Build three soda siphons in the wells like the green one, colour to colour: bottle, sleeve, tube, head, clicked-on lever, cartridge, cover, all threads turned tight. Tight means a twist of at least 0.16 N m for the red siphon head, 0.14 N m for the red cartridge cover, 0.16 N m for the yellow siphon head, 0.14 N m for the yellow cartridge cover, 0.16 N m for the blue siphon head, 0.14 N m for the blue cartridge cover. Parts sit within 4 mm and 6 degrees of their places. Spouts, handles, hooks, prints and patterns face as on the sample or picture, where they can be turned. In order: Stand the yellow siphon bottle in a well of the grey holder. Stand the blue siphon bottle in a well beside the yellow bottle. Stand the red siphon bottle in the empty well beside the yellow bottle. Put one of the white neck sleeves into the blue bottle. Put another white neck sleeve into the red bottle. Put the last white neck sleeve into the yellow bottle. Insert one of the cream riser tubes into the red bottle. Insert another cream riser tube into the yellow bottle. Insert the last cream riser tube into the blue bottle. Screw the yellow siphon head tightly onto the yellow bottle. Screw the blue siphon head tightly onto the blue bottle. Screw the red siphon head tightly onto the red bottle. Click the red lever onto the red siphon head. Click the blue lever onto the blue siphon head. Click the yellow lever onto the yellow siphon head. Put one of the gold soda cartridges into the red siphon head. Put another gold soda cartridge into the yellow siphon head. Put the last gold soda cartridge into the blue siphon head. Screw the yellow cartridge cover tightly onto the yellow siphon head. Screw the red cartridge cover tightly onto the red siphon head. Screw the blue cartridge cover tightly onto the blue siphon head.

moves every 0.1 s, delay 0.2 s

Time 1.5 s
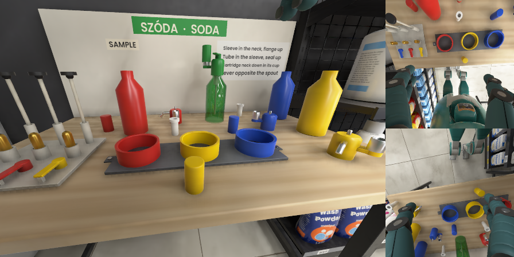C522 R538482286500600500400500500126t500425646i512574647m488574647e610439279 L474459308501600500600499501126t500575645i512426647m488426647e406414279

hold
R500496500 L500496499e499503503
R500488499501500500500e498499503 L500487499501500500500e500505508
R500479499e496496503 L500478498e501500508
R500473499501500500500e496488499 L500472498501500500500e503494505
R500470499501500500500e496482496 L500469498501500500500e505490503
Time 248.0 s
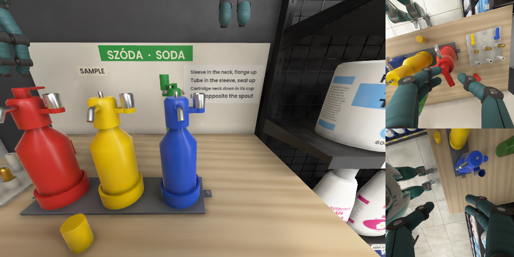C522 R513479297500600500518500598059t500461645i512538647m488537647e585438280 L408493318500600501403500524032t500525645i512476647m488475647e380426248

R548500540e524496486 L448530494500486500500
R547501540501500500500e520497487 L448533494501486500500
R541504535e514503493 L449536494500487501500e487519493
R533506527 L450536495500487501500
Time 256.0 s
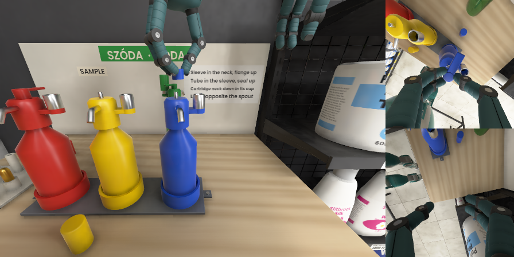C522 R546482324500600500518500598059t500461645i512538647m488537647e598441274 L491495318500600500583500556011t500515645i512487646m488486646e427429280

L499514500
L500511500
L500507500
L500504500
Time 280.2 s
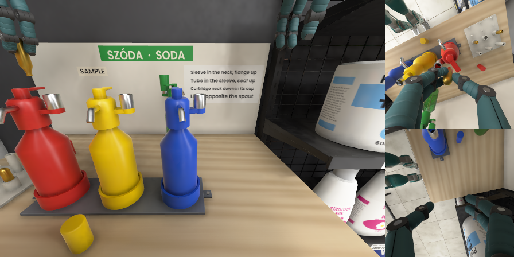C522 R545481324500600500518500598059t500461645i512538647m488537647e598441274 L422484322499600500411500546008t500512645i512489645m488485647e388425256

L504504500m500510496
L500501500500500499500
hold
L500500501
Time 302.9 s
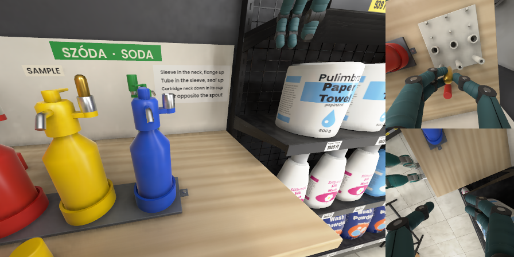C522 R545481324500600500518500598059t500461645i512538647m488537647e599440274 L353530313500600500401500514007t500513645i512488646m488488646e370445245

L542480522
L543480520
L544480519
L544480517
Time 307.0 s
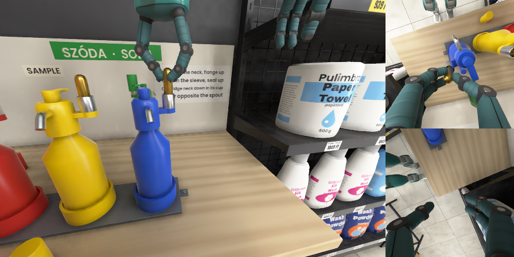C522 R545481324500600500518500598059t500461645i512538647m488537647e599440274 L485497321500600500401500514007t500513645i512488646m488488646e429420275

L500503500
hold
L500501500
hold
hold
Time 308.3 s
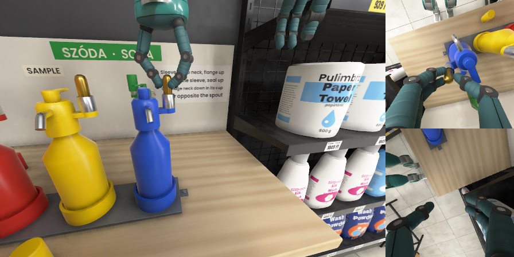C522 R545481324500600500518500598059t500461645i512538647m488537647e599440274 L485499321500600500401500514015t500517645i512485646m488484647e429421276

Lt500502500
hold
hold
hold
L500490500
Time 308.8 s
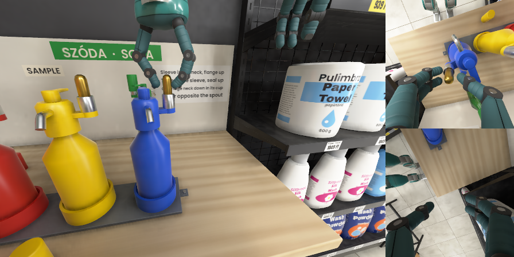C522 R545481324500600500518500598059t500461645i512538647m488537647e599440274 L485499321500600500401500514027t500523645i512479646m488478646e429421276

L500480500
L498474499500501500500
L494475495500503501500t500505500i500495500m500495500
L485483487500508501500t500512500i500488500m500489500
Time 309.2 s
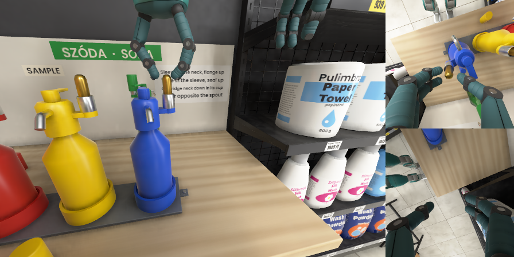C522 R545481324500600500518500598059t500461645i512538647m488537647e599440274 L485492321500600500401500515027t500523645i512479646m488478646e428418274

L475492478500513500500
L464502470500518500500
L457508466500521500500i500497500
L455512464499522500500
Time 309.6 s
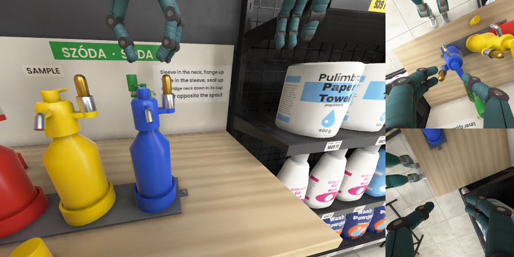C522 R545481324500600500518500598059t500461645i512538647m488537647e599440274 L475488312500600500405500532048t500534645i512468646m488468647e416414268

L456514463499522500500e452505475
L457516463499522500500e454509472
L457517464499522500500e456512470
L460524467499520500500e461516473
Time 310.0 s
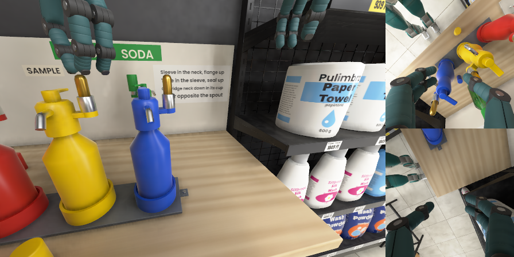C522 R545481324500600500518500598059t500461645i512538647m488537647e599440274 L456494297500600501421500561050t500534645i512467646m488467647e395417257

L466533471499517500500
L473542478500513500500
L480550484500510501500
L486555488500507501500
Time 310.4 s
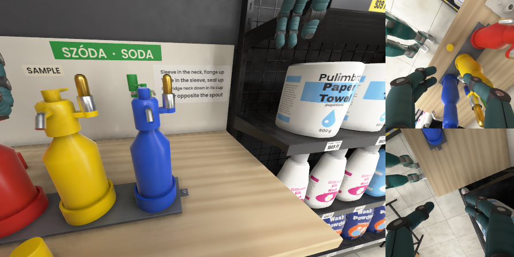C522 R545481324500600500518500598059t500461645i512538647m488537647e599440274 L441507284500600500439500579050t500534645i512467646m488467647e380425247

L491556492500505500500e500517514
L494556495500503500500
L496552497500502500500
L498543498
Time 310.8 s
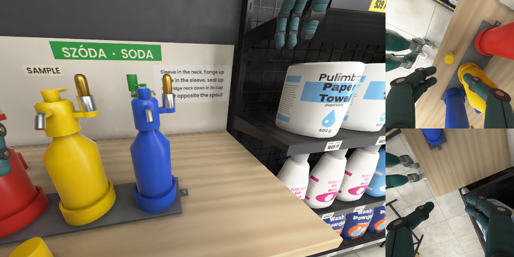C522 R545481324500600500518500598059t500461645i512538647m488537647e599440274 L436535280500600500446500584050t500534645i512467646m488467647e379433253

L499530499
L499517499
L500507500
L500502501
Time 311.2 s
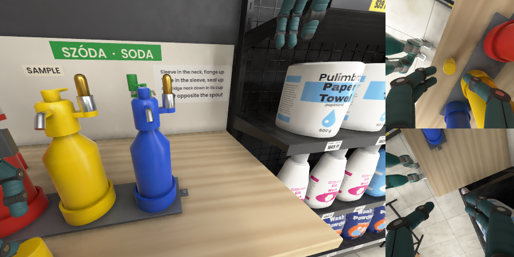C522 R545481324500600500518500598059t500461645i512538647m488537647e599440274 L435546280500600500447500585050t500534645i512467646m488467647e381440259

hold
hold
hold
L500507500
L501514501e506506509
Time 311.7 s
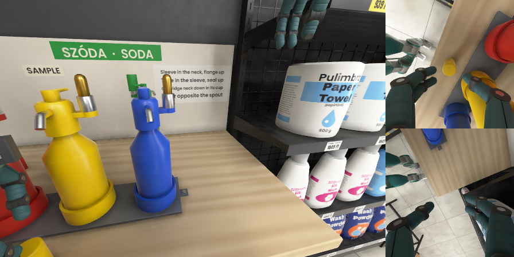C522 R545481324500600500518500598059t500461645i512538647m488537647e599440274 L435546280500600500447500585050t500534645i512467646m488467647e381441259

L501520501e508509512
L501522501e506513511
L500520500e501517507
L500516500t500496500i500504500m500504500e497518503
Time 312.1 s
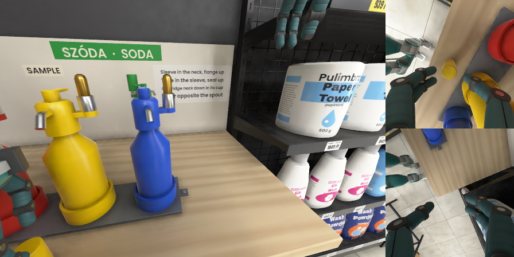C522 R545481324500600500518500598059t500461645i512538647m488537647e599440274 L436554280500600500447500585050t500534645i512467646m488467647e383445263

L500510500t500489500i500512500m500512500e497513501
Lt500489500m500512500
Lt500498500i500501500m500502500
L500500500t500490497i500507498m500508498
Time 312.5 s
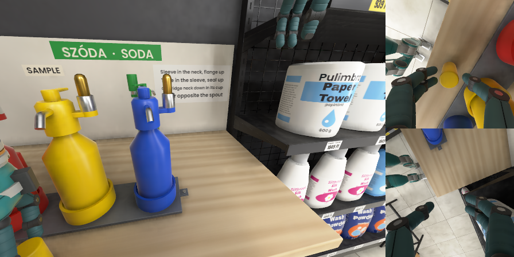C522 R545481324500600500518500598059t500461645i512538647m488537647e599440274 L436558281500600500447500585037t500528645i512473646m488474647e383450264

Lt500499500i500501500m500502500
Lt500489497i500509498m500509498
Lt500482494i500514496m500515495
Lt500476490i500518494m500519493
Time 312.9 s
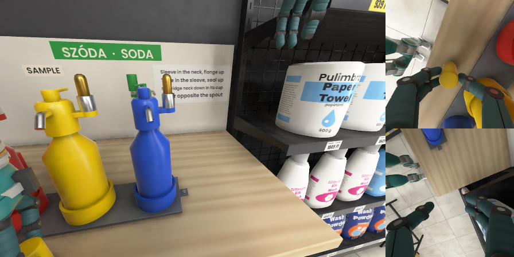C522 R545481324500600500518500598059t500461645i512538647m488537647e599440274 L436558281500600500447500585028t500523645i512478646m488478646e383450264

hold
Li500518494m500519493
Lt500479491i500517494
Lm500518494
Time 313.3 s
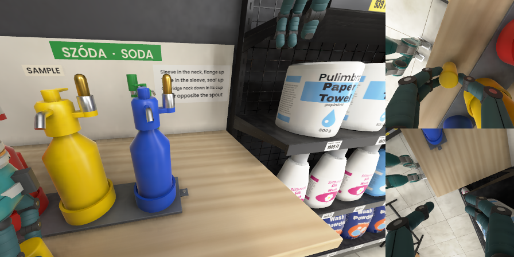C522 R545481324500600500518500598059t500461645i512538647m488537647e599440274 L436558281500600500447500585024t500521644i512479646m488479646e383450264

L500498500t500480492i500516495
L500490500
L500479500
L500466501t500481492m500517494
L500457501
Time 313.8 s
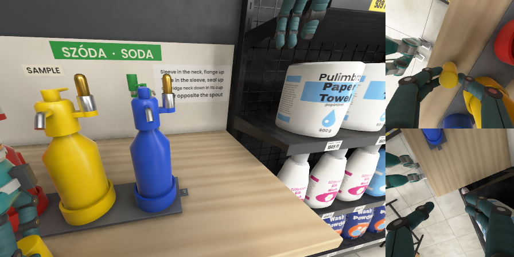C522 R545481324500600500518500598059t500461645i512538647m488537647e599440274 L436552280500600500446500584024t500521644i512479646m488479646e381447262

L500451502500499500500e494473479
L500449503
L500448504499498500500
L500450505499497500500
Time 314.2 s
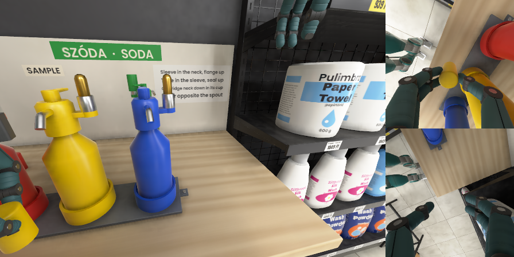C522 R545481324500600500518500598059t500461645i512538647m488537647e599440274 L436534282500600501446499584024t500521644i512479646m488479646e378437253

L500449508500496500500
L500449510500495500500t500482493i500515495m500516494e500483487
L500450513500494501500e504483490
L500451516500493501500e507485496
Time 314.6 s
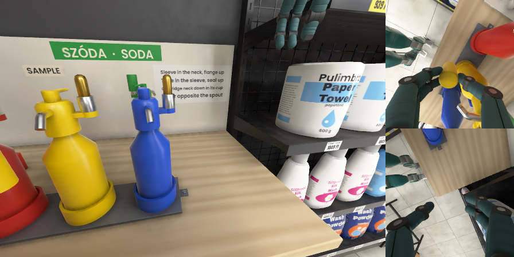C522 R545481324500600500518500598059t500461645i512538647m488537647e599441274 L435509285500600500440500580025t500521644i512479646m488479646e376430245

L501455520499490500500e508488501
L503456526500487500500e512487506
L507462532500483500500e519484513
L512469537500479500500
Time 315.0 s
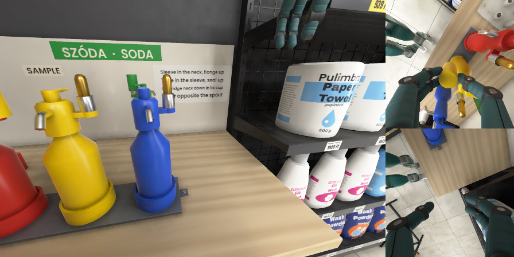C522 R545481324500600500518500598059t500461645i512538647m488537647e599440274 L436491293500600500430500571025t500521644i512479646m488479646e380423245

L519474540500476501500
L523481539500476501500
L523487532501480500500
L520493523501485500500
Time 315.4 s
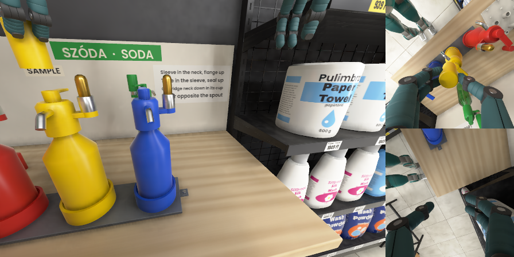C522 R545481324500600500518500598059t500461645i512538647m488537647e599440274 L443480309500600499410500544025t500521644i512479646m488479646e392418255

L512498512501491500500
L504501504
L500502501500499500500
hold
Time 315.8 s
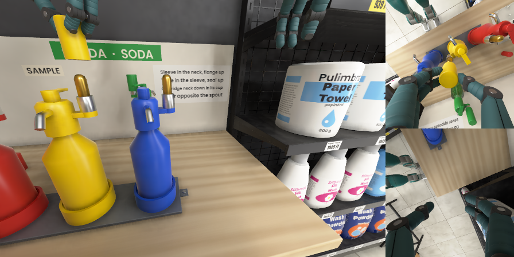C522 R545481324500600500518500598059t500461645i512538647m488537647e598440274 L449478315500600500405500531025t500521644i512479646m488479646e399416260

hold
hold
L499507496
L498514493
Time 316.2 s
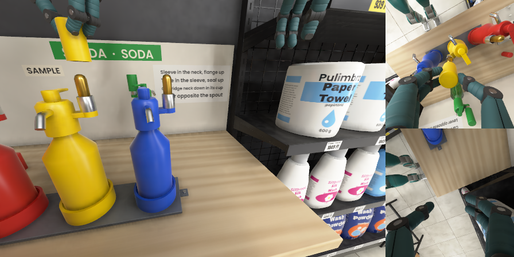C522 R545481324500600500518500598059t500461645i512538647m488537647e599440274 L449478315500600500405500530025t500521644i512479646m488479646e399416260

L498516495
L499514498
L500516500
L500519500
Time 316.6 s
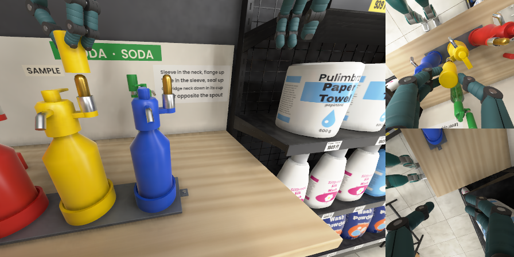C522 R545481324500600500518500598059t500461645i512538647m488537647e599440274 L449484313500600500405500530025t500521644i512479646m488479646e397418260

L500520500
L500519500e501503503
L500516500
L500511500
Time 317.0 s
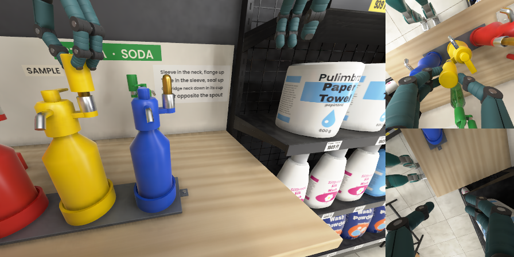C522 R545481324500600500518500598059t500461645i512538647m488537647e599440274 L448493314500600500405500530025t500521644i512479646m488479646e397421261

L500508500
L500504500
hold
hold
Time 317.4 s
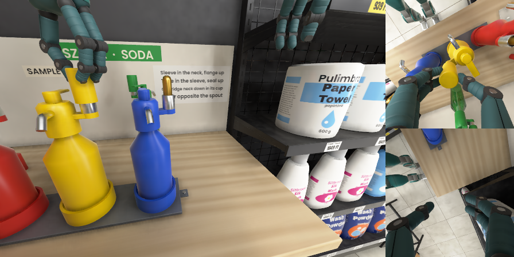C522 R545482324500600500518500598059t500461645i512538647m488537647e598441274 L449496314500600500405500530024t500521644i512480646m488480646e397422262

L500504500500518500500
L500504500500537500500t500480492i500515495m500516495
L499504500500547500500
L499504499499551500500
L500504499499554501500e498506503
